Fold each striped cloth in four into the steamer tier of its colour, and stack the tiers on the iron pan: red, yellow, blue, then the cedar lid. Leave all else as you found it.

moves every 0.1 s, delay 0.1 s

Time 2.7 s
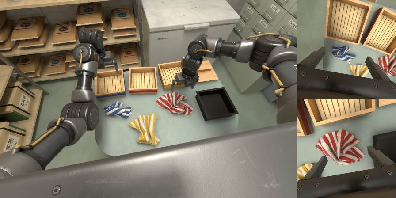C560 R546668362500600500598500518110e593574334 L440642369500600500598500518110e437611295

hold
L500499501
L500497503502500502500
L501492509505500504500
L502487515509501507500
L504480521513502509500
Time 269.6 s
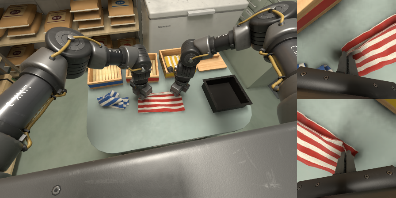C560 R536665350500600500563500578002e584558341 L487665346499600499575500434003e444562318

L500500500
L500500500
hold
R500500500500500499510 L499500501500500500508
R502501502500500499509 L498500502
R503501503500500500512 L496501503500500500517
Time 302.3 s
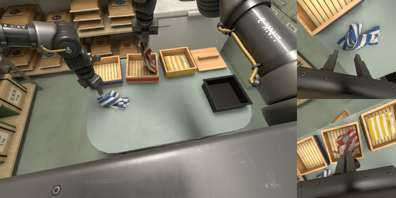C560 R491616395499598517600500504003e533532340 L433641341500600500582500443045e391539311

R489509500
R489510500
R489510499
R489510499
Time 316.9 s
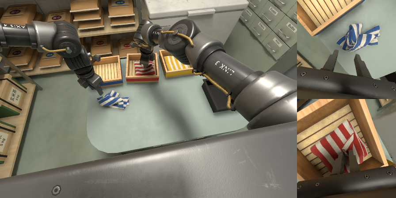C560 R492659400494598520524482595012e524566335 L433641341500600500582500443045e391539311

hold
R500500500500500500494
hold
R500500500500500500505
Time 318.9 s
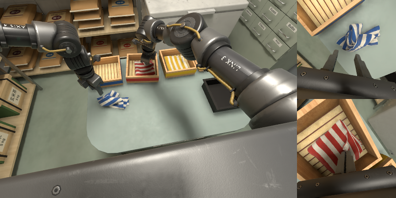C560 R495655403495597524535480592002e529562338 L433641341500600500582500443045e391539311

R507495506502508502500
R506499506502509502500
R506501507502510502500
R506504507502511502500
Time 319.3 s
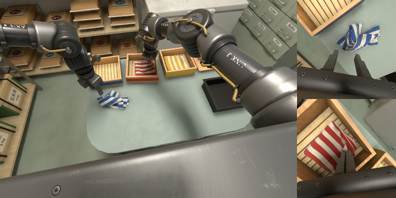C560 R497654405495596527546479586002e532562339 L433640341500600500582500443045e391539311

R507506507503512502500
R506508507503512503500
R506508507503511503500
R505507506503509502500
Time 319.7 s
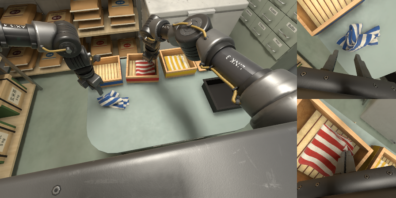C560 R500657408496595531559478578002e532566338 L433640341500600500582500443045e391539311

R504505504502507502500
hold
hold
R500500500
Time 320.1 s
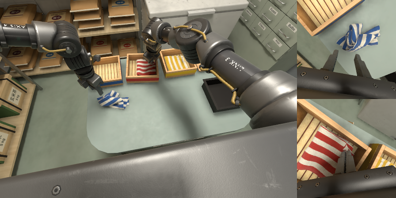C560 R501658409496595532564477574002e533567338 L433641341500600500582500443045e391539311

hold
hold
hold
R498501498
R495502496499500499500
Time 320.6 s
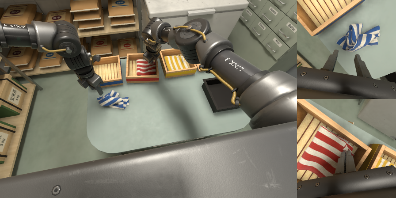C560 R500658409496595532564477574002e532567338 L433641341500600500582500443045e391539311

R493502494
R493501495499500499510
R496501498500500500508
R500501500500500500514
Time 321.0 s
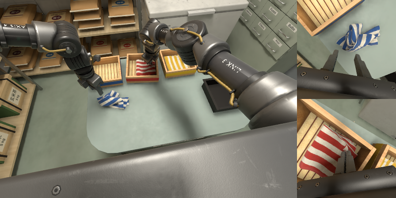C560 R498659407497595531563478574002e529568337 L433641341500600500582500443045e391539311

R503501502
R503500503
hold
R500500501
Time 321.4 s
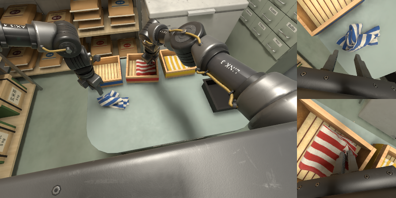C560 R499660408497595531564478574010e528569336 L433640341500600500582500443045e391539311

R500498501
R501496502
R502492502
R502490501
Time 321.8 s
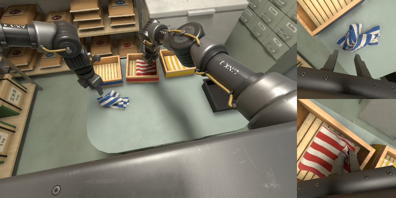C560 R499659409497595531564478574016e529568336 L433641341500600500582500443045e391539311

R501487499499501500500
R501485497
R500480495498502500500
R499477493497502500500
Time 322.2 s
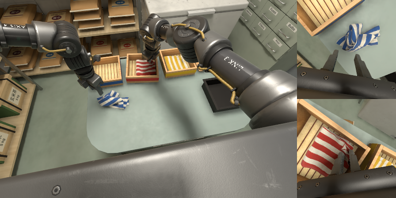C560 R499654408497595531564478574016e532563339 L433641341500600500582500443045e391539311

R500477491496502500500
R501478490496502500503
R503480488496501500500
R506483485495501500506
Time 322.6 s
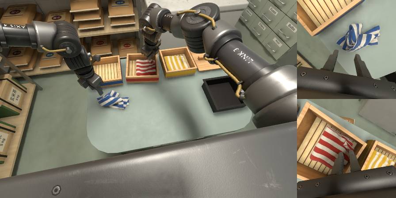C560 R499645405498596526566481573017e536556341 L433641341500600500582500443045e391539311

R509484481494500500500
R513485478493500500500
R516484476493500499500
R517486475493500499505
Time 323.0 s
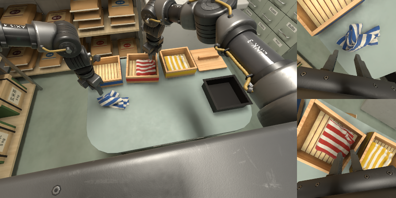C560 R502640399498598520566486573022e543551343 L433641341500600500582500443045e391539311

R517487475493500499500e524484503
R516489477493500499503
R513491481494500499500
R510493485495500500500
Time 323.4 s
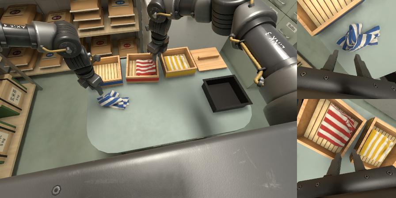C560 R509635389500599511566492574030e554545344 L433641341500600500582500443045e391539311

R506496491
hold
hold
hold
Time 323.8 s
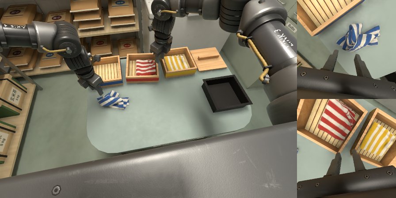C560 R511633386499600508566495575030e556544344 L433641341500600500582500443045e391539311

R500500497 L502501500500505500500
R501501494499499500503 L505502501500509500497
R502501491 L508503501500514500500
R502501491499499500504e505497500 L509503501500515500497
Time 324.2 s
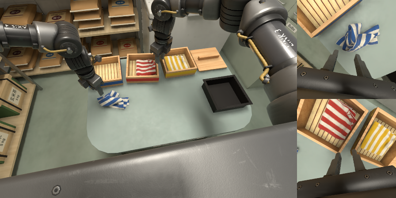C560 R512633385499600507566495575030e557544344 L435641341500600500578500437042e392539312

R502502489499499499500e505496501 L509504501500518500500
R502502489499498499500 L510504501500519500500
R502502488 L510504500500520500500
R502501488499498500500 L511503501500520500496
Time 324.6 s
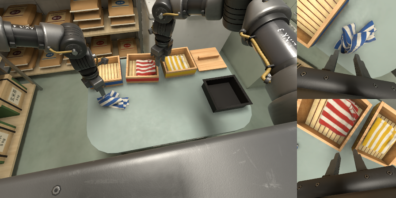C560 R512634381500600506564495577034e559543344 L438643341500600500561500421041e396539313

R502502487 L511504501500521500500
R503502487499498500503 L512504501500521500500e514498505
R503502487499499500500 L511505501500521500500e514497505
R503502487498498500505 L510505501500520500496
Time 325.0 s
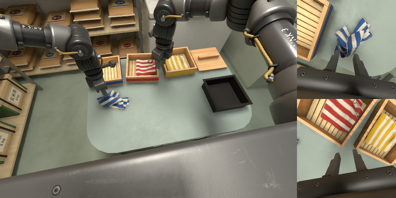C560 R513635376500600505563496578034e562544344 L442644342500600500537500407037e401539315

R502502486 L509506501500519499500
R502502486499498500500e505497499 L509506501500517499500
R502502486499498500500e506495500 L508506501500516500500
R503502486 L507506501501515500497
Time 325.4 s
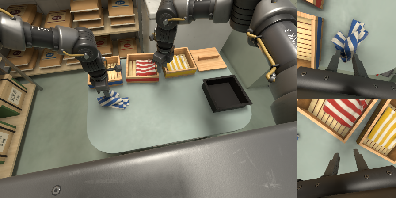C560 R514636371500600504561497579039e565543344 L446646342501600500514500401033e404540316

R503502486498498500500 L505506501501512500500
R503503486498498500503 L504508500500510500500
R502502488 L503509500500507500500
R501502488499499500505 L501511500500506500500
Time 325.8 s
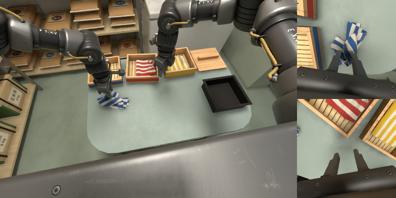C560 R515637366500600502559499581041e567544344 L448650342500600500498500400030e407542317

R502502489 L500513500500505500500
R502501489499498500500 L500515500500505500500e498519500
R502501490 L501516500500504500500
R501501491 L501517499500504500500
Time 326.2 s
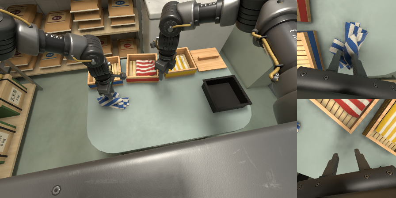C560 R516637362500600501558500582044e569544344 L448654342500600500491500400030e407547317

R501501492499499499500 L500514501
R502502493499499499503 L500512500500502500500
R501501495 L500507500
L500503499500501500500
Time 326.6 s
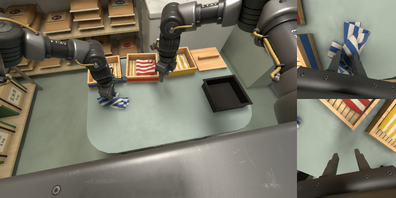C560 R516638359501600500557500582044e569544344 L448659343500600500488500401030e408550317

hold
hold
hold
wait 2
L500500500500500500492
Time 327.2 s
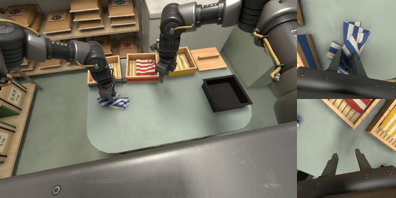C560 R516638358501600500557500582047e569544344 L448660342500600500487500401030e408551317

hold
hold
hold
L501500500500500500490
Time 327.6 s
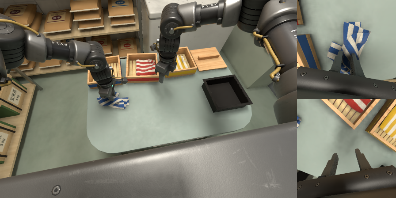C560 R516638358501600500557500582047e569544344 L448660342500600500487500401022e408551317

L500500500500500500490
hold
hold
L500499500500500500494
L500499500500500500494
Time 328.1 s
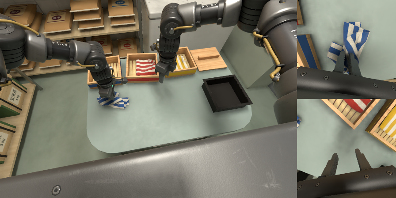C560 R516638358501600500557500582047e569544344 L448660342500600500487500401006e408551317

L500500500500500500504
hold
L500500499500500500495
hold
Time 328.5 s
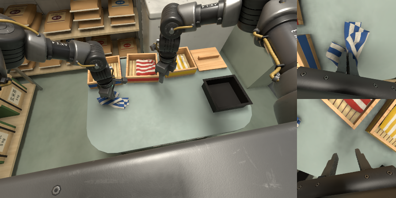C560 R516638358501600500557500582047e569544344 L448660343500600500487500401006e408551317

hold
hold
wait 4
L501495501500501500500
L503490501500502500500
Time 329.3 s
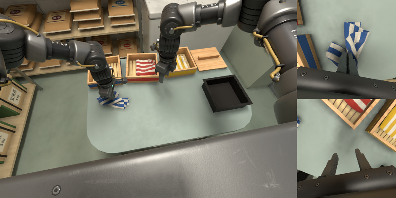C560 R516638358501600500557500582047e569544344 L448659342500600500487500401003e408550317

L504485501500503500500
L505484501500503500500
L505484502500504500500
L506486501500505500500
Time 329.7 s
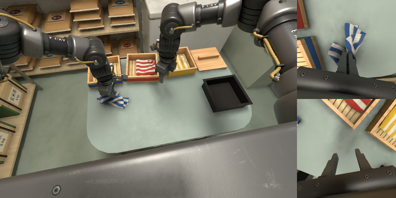C560 R516638359501600500557500582047e569544344 L450654343500600500483500402003e408546318

L507490501500506500500
L510492503500507500500
L513494504500508500500
L516495505500509500500
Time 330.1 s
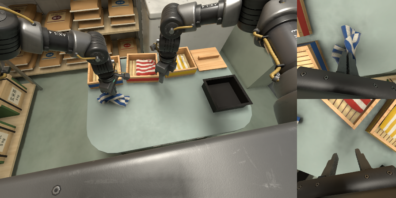C560 R516638359501600500557500582047e569544344 L453651344500600500475500403003e410544318

L518496505500511500500
L519496506500512500500e520494504
L518496506501511500500e520493503
L517496505501510500500
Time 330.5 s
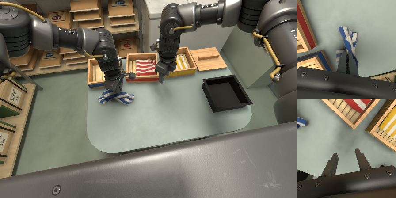C560 R516638359501600500557500582047e569545344 L460650346500600500460500408003e418542320

L515497504500509500500
L513497504500508500500
L508499502500505500500
hold
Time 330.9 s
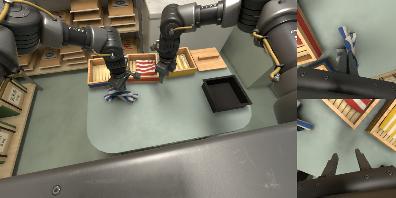C560 R516638358501600500557500582047e569545344 L465648348500600500452500412003e423541320

hold
hold
hold
L500504500
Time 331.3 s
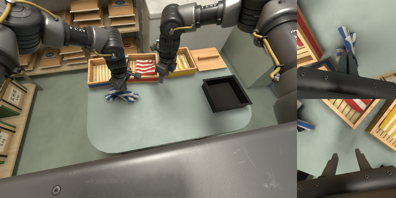C560 R516638358501600500557500582047e569545344 L465648348500600500451500413003e424541320

L500509500
L500514500
L499516500
L499518500
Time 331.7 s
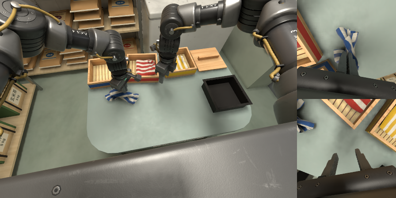C560 R516638358501600500557500582047e569545344 L465653348500600500451500413003e424545320

L499518500
L500515500
L500512500500500500510
L500507500500500500507
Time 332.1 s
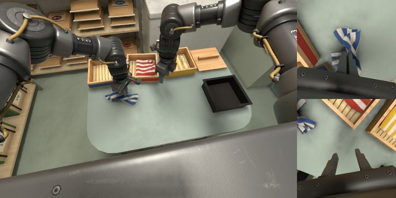C560 R516638358501600500557500582047e569545344 L465659348500600500451500413003e425550320

L500503500500500500513
hold
hold
hold
hold
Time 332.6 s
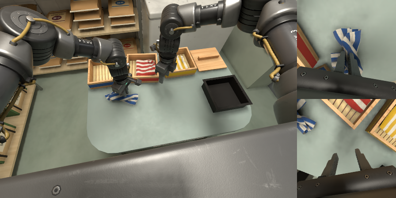C560 R516638358501600500557500582047e569545344 L465660348500600500451500413010e426551320

hold
hold
L500499500
L500497500
L500496499
